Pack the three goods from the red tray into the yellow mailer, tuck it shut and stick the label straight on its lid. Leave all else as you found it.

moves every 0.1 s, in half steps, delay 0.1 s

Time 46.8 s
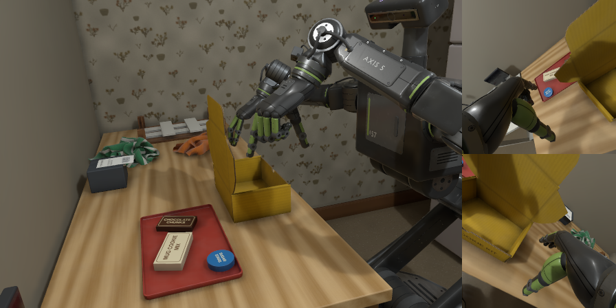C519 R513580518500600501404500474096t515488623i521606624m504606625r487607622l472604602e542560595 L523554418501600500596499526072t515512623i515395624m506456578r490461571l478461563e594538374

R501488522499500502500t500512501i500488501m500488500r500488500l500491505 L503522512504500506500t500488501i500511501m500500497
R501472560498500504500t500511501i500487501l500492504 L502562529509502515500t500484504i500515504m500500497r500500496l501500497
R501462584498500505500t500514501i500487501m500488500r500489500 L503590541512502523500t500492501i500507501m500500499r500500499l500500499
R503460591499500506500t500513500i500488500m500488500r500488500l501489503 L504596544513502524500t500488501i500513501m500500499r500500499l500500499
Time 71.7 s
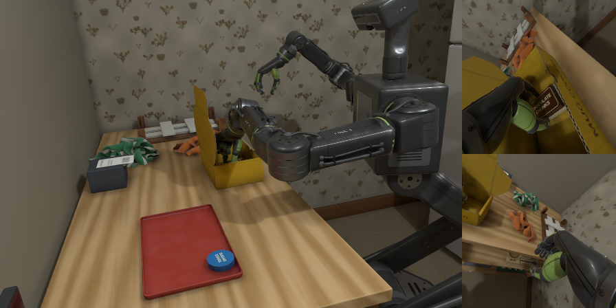C519 R534559608491600500401492508026t515526624i521568626m504567625r488568622l473570609e618555639 L493601522477597492534500406034t515487624i515421625m506455562r490457556l478458551e530564430

Lt500509500i500490500m500501503r500501502l500501501
Lt500513500i500486500m500501506r500500504l501502505
Lt500509500i500490500r500501504l500501503
Li500496500m500500506r500502506l501502503
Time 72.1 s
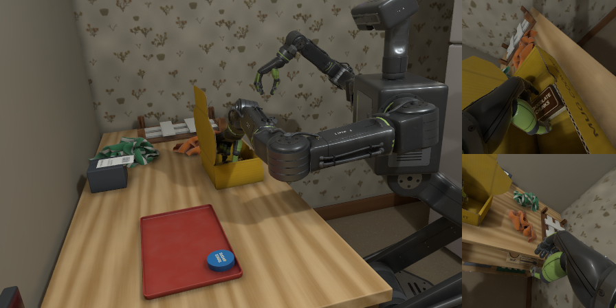C519 R534559608492600500401492508026t515526624i521568626m504567625r488568622l473570609e618555639 L493601522477597492534500406050t515497625i514409626m506456567r490457559l478460554e530564430

Lm500500506r500502505l501502503
Lt500499500r500500503
L502482498m500500503r500500502l500500502e500486498
L500454496r500500502l500500501e498468502
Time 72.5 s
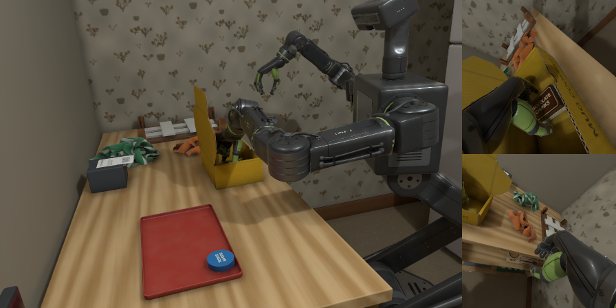C519 R534559608492600500401492508026t515526624i521568626m504567625r488568622l473570609e618554639 L493600522477597492534500406052t515499624i515407626m506456573r490459564l479462558e530563430

L502424494l500500501
L509406491l500500501
L522412472
L543448439l500499501
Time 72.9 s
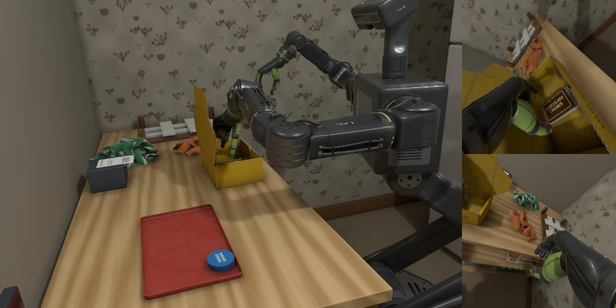C519 R534560609492600500401492508026t515526624i521568626m504567625r488568622l473570609e618554638 L495583520477597492534500406052t515499624i515407626m506456574r490459566l478462559e530554428

L553478412500496498500
L550494400500494496500
L543500397500494496500e548502406
L539502397500494498500
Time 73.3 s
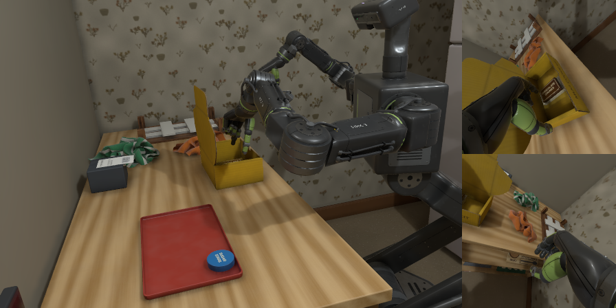C519 R534559608491600500401491508026t515526624i521568626m504567625r488568622l473570609e618554639 L505580500478597492537500407052t515499624i515407626m506456574r490459566l478461560e538554409

L539500395500492498500
L537502395500492496500
L531504392500492496500
L523506390500492496500
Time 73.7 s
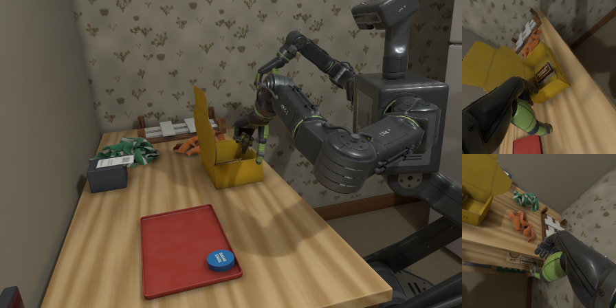C519 R534559608491600500401491508026t515526624i521568626m504567625r488568622l473570609e618554638 L513581478480598491543501410052t515499624i515407626m506456574r490459566l478461560e554556391

L511508391500492496500
L495510391502490496500
L479512392502490496500
L467514395500490498500
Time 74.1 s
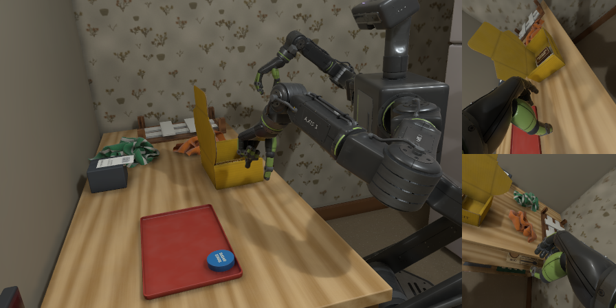C519 R534559608491600500401491508026t515526624i521568626m504567625r488568622l473570609e618554638 L512583454483598492549501413052t515499624i515407626m506456574r490459566l478461560e572558378

L458516398500490498500
L454516400500490498500
L454518400500490496500
L454518400500490496500
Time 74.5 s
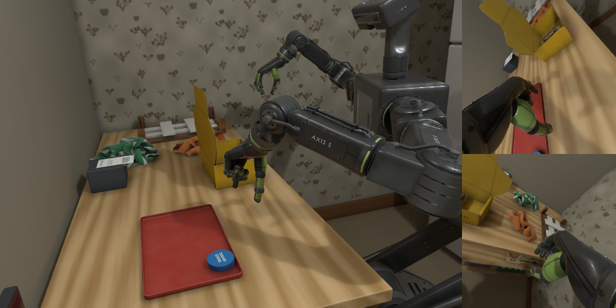C519 R534559608491600500401491508026t515526624i521568626m504567625r488568622l473570609e618554638 L504586436485598491554501416052t515499624i515407626m506456574r490459566l478461560e580558375

L454518400500488498500
L454516402500488498500
L454516402500490498500e494498501
L454518402500490498500e488500503
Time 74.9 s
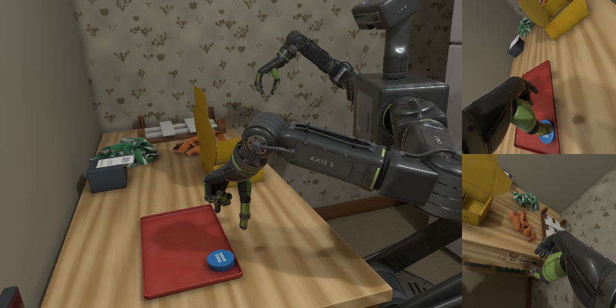C519 R534559608491600500401491508026t515526624i521568626m504567625r488568622l473570609e618554638 L493590411489599491561500421052t515499624i515407626m506456574r490459566l478461560e581559375

L464512425500492498500e486500505
L485506465
L497498492
hold
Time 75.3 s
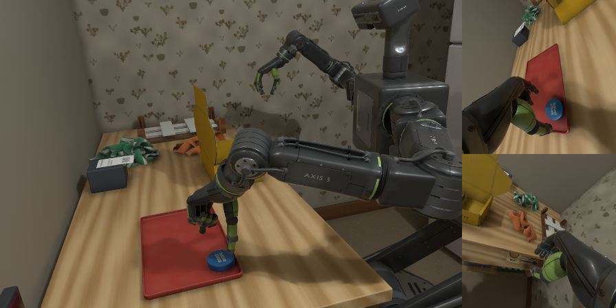C519 R534559608491600500401491508026t515526624i521568626m504567625r488568622l473570609e618554638 L489592401490599492564500423052t515499624i515407626m506456574r490459566l478461560e579559375

hold
hold
hold
L500500504
hold
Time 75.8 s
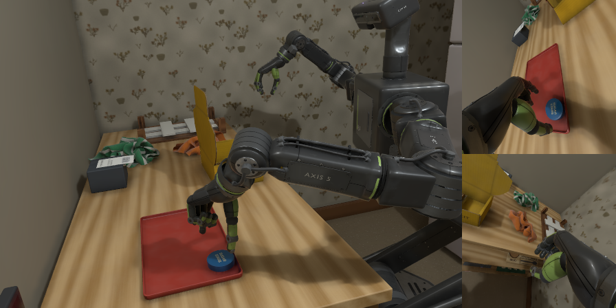C519 R534559608491600500401491508026t515526624i521568626m504567625r488568622l473570609e618554638 L489592402490599491564500423052t515499624i515407626m506456574r490459566l478461560e579559375

hold
hold
L500520502
L500542504500500502500
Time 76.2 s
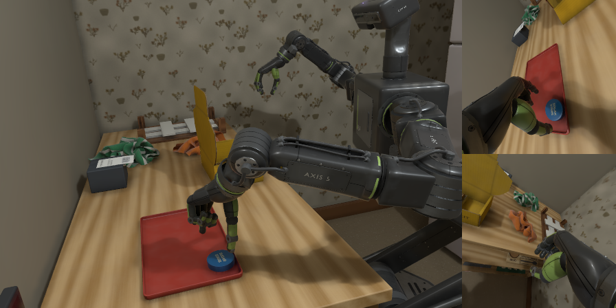C519 R534559608491600500401491508026t515526624i521568626m504567625r488568622l473570609e618554638 L489594402490599491564500423052t515499624i515407626m506456574r490459566l478461560e579559375

L500546504
L500538502
L500530500
L500522500
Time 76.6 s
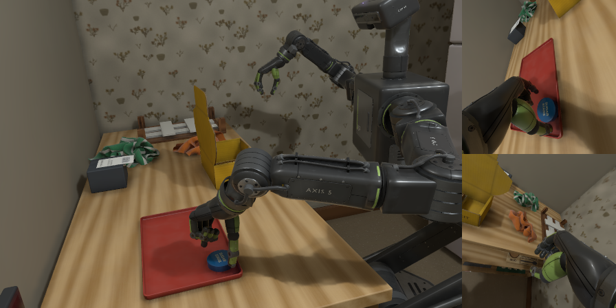C519 R534559608491600500401491508026t515526624i521568626m504567625r488568622l473570609e618554638 L489602403489599491564500423052t515499624i515407626m506456574r490459566l478461560e580561375

L500512500
hold
hold
hold
L500500498t500489500i500511500
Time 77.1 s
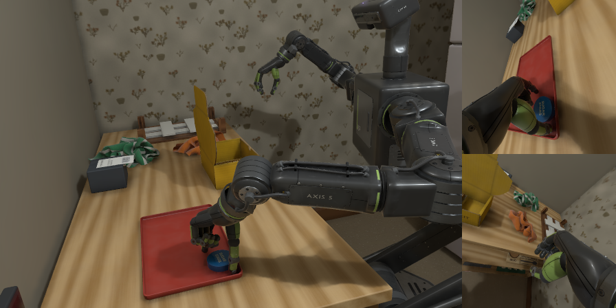C519 R534559608491600500401491508026t515526624i521568626m504567625r488568622l473570609e618554638 L489605403489599491564500423052t515499624i515407626m506456574r490459566l478461560e581561375

L500502498
Lt500489500i500510500
Lt500490500i500509500
Lt501496500i501505500
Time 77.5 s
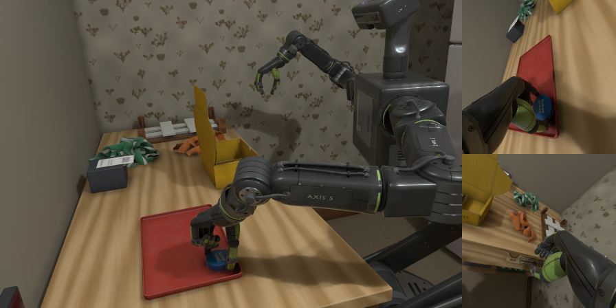C519 R534559608491600500401491508026t515526624i521568626m504567625r488568622l473570609e618554638 L489605402489599491564500423036t514489625i515419626m506456574r490459566l478461560e581561375

Lt502488498i502513498m500500497r500500498l501500498
Lt502479497i502520496r500500497
Lt502477496i502521495m500500497l501500497
Lt502475495i502523495m500500497r500500497
Lm500500497r500500497l501500498
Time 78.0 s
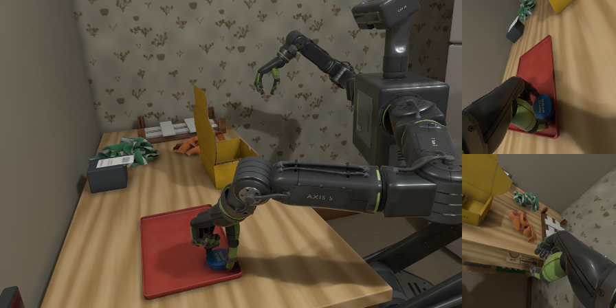C519 R534559608491600500401491508026t515526624i521568626m504567625r488568622l473570609e618554638 L489605402489599491564500423032t515486624i515423625m506456570r490459563l479461557e581561375

Lm500500497l500500498
Lm500500497r500500497l500500498
hold
Lm500500497r500499497l500499498
L500498500
L500484500t502477496m500500497r500499498l500499498
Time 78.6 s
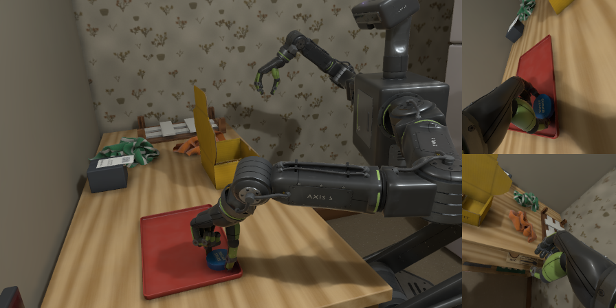C519 R534559608491600500401491508026t515526624i521568626m504567625r488568622l473570609e618554638 L489605402489599491564500423031t515486624i515423625m506456566r490459559l479460554e581561375

L502464502
L509440517t501477496i503522496m500499499r499499498l500499499
L517428538500502500500
L529442565500506500500t501478496i503521496r499499499l500499499
